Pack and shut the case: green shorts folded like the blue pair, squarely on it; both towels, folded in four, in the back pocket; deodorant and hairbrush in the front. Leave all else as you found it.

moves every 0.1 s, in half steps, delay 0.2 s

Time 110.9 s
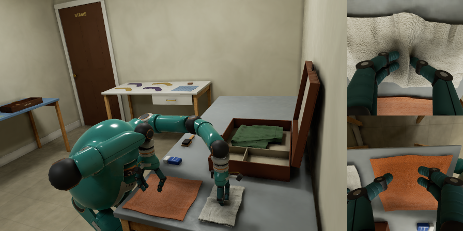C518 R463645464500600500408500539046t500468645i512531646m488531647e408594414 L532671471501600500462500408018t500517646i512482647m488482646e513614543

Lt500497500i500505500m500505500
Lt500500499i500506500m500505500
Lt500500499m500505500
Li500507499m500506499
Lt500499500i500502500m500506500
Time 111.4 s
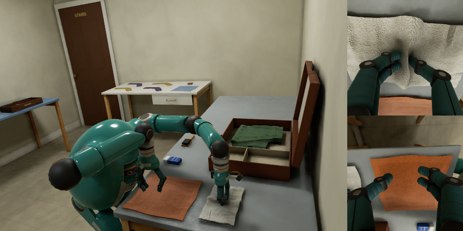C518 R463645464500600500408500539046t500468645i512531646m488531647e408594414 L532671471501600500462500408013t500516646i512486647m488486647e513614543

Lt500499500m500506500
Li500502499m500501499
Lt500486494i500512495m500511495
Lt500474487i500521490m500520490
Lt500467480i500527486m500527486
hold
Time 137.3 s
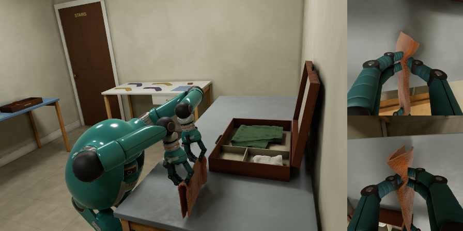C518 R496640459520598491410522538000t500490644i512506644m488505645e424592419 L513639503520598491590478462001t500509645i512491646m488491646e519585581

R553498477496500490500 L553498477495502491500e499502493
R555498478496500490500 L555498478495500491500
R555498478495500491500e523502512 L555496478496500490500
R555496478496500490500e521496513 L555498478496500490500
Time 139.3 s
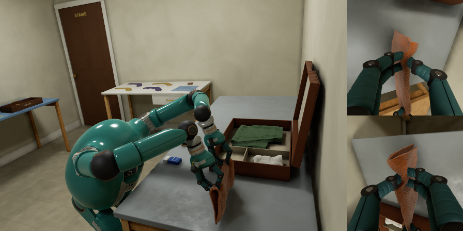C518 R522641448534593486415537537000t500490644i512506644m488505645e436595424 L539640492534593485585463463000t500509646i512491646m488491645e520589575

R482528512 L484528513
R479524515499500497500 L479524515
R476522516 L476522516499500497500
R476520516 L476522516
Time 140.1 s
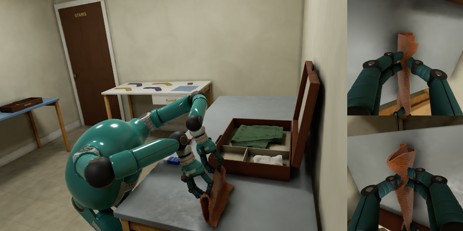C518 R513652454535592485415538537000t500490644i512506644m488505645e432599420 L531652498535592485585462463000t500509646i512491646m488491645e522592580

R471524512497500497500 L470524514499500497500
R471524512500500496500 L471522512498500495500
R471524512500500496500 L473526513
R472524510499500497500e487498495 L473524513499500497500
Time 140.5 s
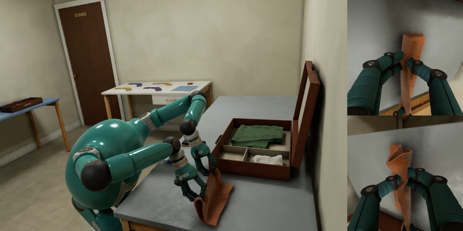C518 R507658457538591483416541536000t500490644i512506644m488505645e429600419 L525657501538591484584459464000t500509646i512491646m488491645e522592582

R472522510499500497500e489500495 L473522513498500495500
R474520511498500495500e488504493 L474520511
R474522511 L474520511499500497500
R476520510499500497500 L476520511500500496500
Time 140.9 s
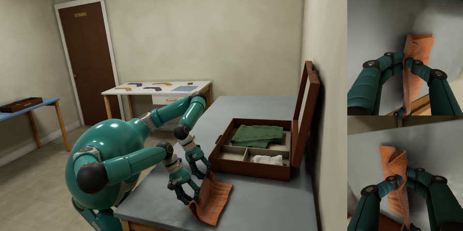C518 R501663459540590483418544536000t500490644i512506644m488505645e426601417 L519662504541590482582455464000t500509646i512491646m488491645e523593581

R476518510497500497500 L476520511498500495500
R475520509498500495500 L476520511
R474518511 L476518511
R474514511 L476514511
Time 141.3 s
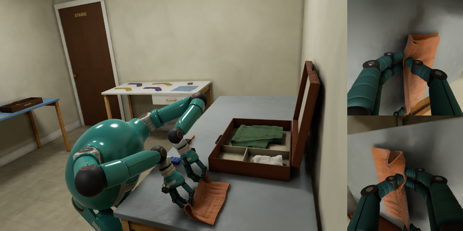C518 R496667462543588481419547535000t500490644i512506644m488505645e424603416 L514666506544588481581453465000t500509646i512491646m488492645e523595580

R476512510 L474512511
R476512510 L476510510e495496487
L486506507
R495502502
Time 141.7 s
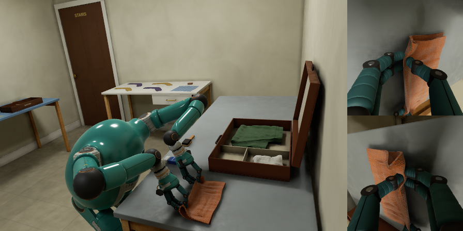C518 R491670464544588481420548535000t500490644i512506644m488505645e423604415 L508669508543588481581453465000t500509646i512491646m488492645e523596578

hold
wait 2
R500498500t500529481i500480490m500478488 Lt500467478i500525486m500523488
R500496500t500519489i500490495m500488493 L500498500t500479486i500515492m500513493
Rt500497498i500510501m500510500 Lt500503497i500494499m500493500
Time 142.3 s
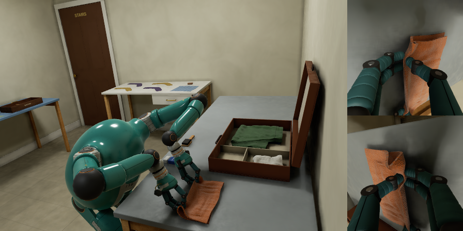C518 R489671464544588481420548535000t500490644i512506644m488505645e423605415 L507670509543588481581453465000t500509646i512491646m488492645e523595577

R498496499t500480501i500523503m500524502 L500496500t500521500i500480501m500479501
R498496499t500477502i500525503m500526502 L499496502t500524501i500477502m500477502
R500496500m500520501 L497496501i500482501
Rt500493500i500508500m500508500 L498496499t500508500i500492500m500493500
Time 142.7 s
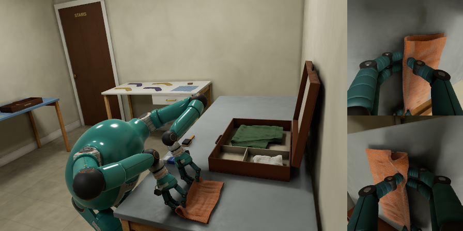C518 R489670464544588481420548535013t500484644i512515645m488514645e423604415 L507670509543588481581453465013t500514644i512485646m488485645e523595577

R500496500i500502500 Li500498500
L500496500
R499496502 L500496500t500499500
L500496500
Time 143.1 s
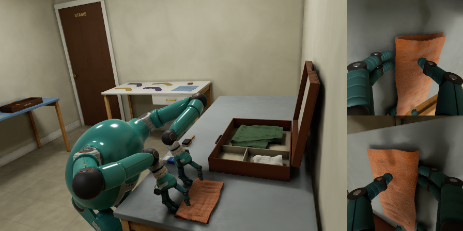C518 R489669464544588481420548535047t500467645i512532647m488532647e423604415 L507669509544588481581453465047t500533645i512468647m488469646e523595578

R497496501 L500494500
R497486501501500503500 L497484501502500501500
R497474501502500505500 L497474501503500503500
R497468501503500508500 L497470501502500505500
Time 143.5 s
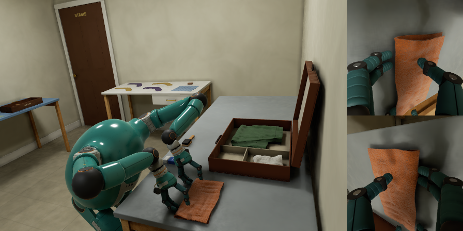C518 R489668465544588481420548535047t500467645i512531647m488532647e422604415 L507668509543588481581453465046t500532645i512469647m488469646e522594578

R496468500503500508500e490478502 L497470503501500507500
R496470500501500507500e494478504 L496468500501500507500
R497472501502500505500e496484505 L496472500504500506500
R499484502 L498482499
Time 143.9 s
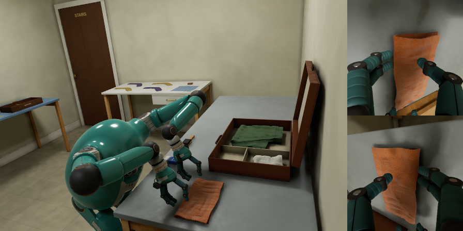C518 R488662465540590483417543536047t500467645i512531647m488532647e421600415 L506662509540590483582456464046t500532645i512469647m488469646e522591580

L500494500
R500498500
hold
R499500497499500502500 L501500498499502502500
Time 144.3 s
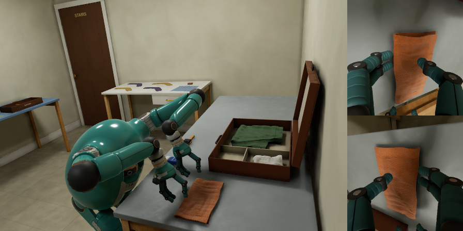C518 R488659465538591484416541536047t500467645i512531647m488532647e420598416 L505658509538591484584459463046t500532645i512469647m488469646e521589581

R494496493500500504500 L501498492503514503500
R488492486503500508500 L504496484507526503500
R484490482503500508500 L505496478509532504500
R484490482503500508500 L503496477509534504500
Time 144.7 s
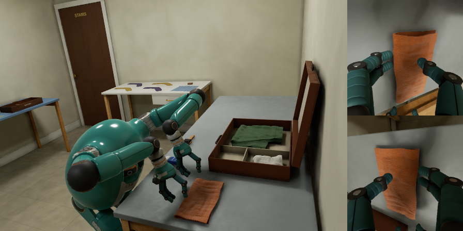C518 R487658465536592484416540536047t500467645i512531647m488532647e420598416 L505658509536592483582460460046t500532645i512469647m488469646e521590582

R483490484503500508500 L502496479509534504500e500500496
R484490482505500509500 L504496480509534504500
R485490483504500510500 L505494478507534503500
R485490485502500510500 L503496477509534504500
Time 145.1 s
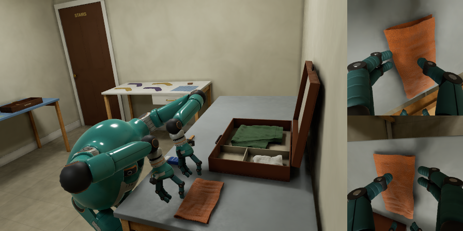C518 R483656461531594487413534537047t500467645i512531647m488532647e415597414 L506657504529594482571466438046t500532645i512469647m488469646e521591581

R485488485503500508500 L504494480509534504500
R484490482503500508500 L502494479509534504500
R483490484503500508500 L503496477509534504500
R483490484505500509500 L505496478509534504500
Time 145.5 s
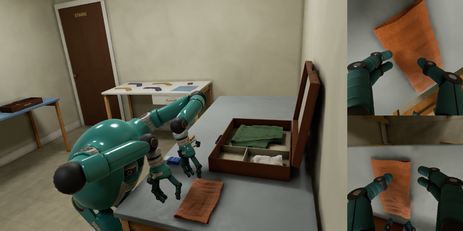C518 R480654458524596490411527538047t500467645i512531647m488532647e410597413 L507655500521596482553473420046t500532645i512469647m488469646e522592579

R485490483504500510500 L504494480507534503500
R485490483502500510500 L504494480507534503500
R483490484503500508500 L503496477509534504500
R484490482503500508500 L503496477510536502500e494502474
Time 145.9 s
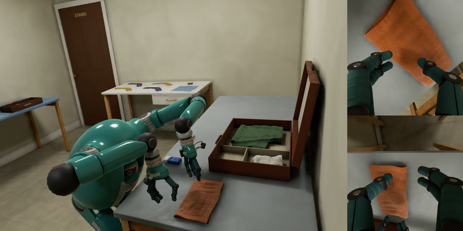C518 R476651454518598493410519539047t500467645i512531647m488532647e407597412 L507654495514598484531480407046t500532645i512469647m488469646e522594575

R485490483502500510500 L503496477510534502500
R485490483502500510500 L505494478509534504500
R485490483503500508500 L505496478509534504500
R483490484503500508500e485494500 L503496477509534504500
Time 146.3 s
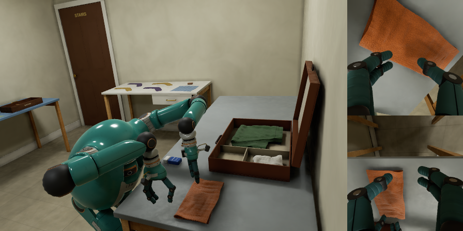C518 R472649450512599495409513539047t500467645i512531647m488532647e404597412 L508653490508599489506488401046t500532645i512469647m488469646e521595569

R483490484503502508500 L503496477509534504500
R484490482505502509500 L502494479507534503500
R485490483504500510500 L503496477507534503500
R485490485503500508500 L504496480509532504500
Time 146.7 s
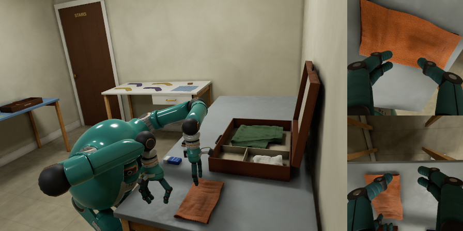C518 R468647447506600498408506540047t500467645i512531647m488532647e401597412 L508652486503600495481495402046t500532645i512469647m488469646e519597562

R490494492 L503498488506520502500
R497498497499500502500
hold
hold
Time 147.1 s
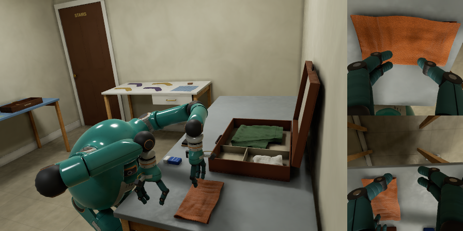C518 R465645444501600500408500540047t500467645i512531647m488532647e398597412 L509651482500600500460500408046t500532645i512469647m488469646e517599556

L503520499
L503538497
L503546497
L503546497
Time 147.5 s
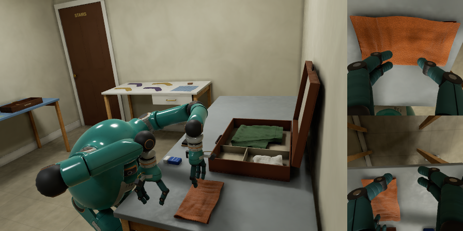C518 R465645444500600500408500540047t500467645i512531647m488532647e399597412 L509653482500600500460500408046t500532645i512469647m488469646e517600556

L505546498
L505544498
L503534499
L500524500
